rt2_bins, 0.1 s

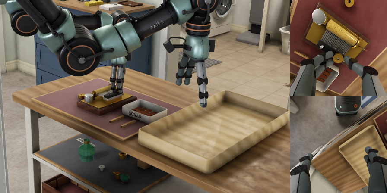R 563 -184 257, 0 1 -100, 0 100 1, 126, tips 0 -75 146, 12 74 147, -12 74 147. L 489 328 80, 0 0 -100, 44 90 0, 25, tips 0 22 146, 12 -21 147, -12 -20 147. Base. Camera 124 -1253 693, 26 89 -37, 96 -27 4

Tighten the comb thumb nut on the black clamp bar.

0 128 128 128 128 128 128 0 128 128 128 128 128 128 128 128 128 128 128 128 128 128 170 198 128 128 128 128 129 128 128 128 128 128 128 128
